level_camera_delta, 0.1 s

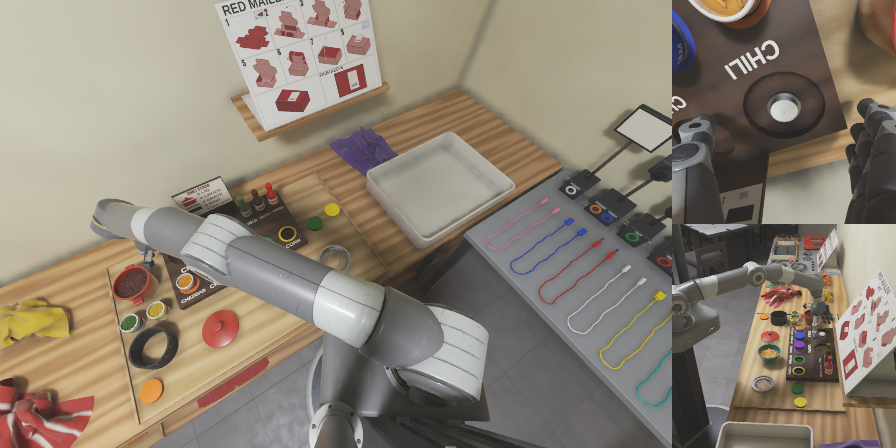R -534 842 413, -1 97 22, -100 0 -3, 152, tips 0 -92 176, 30 90 178, 0 90 178, -30 91 178. Base. Camera 922, 0 86 51, 100 0 0

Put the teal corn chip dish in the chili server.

R503493499499500500498t500504499i500495500m500495500r500494500 B500500500
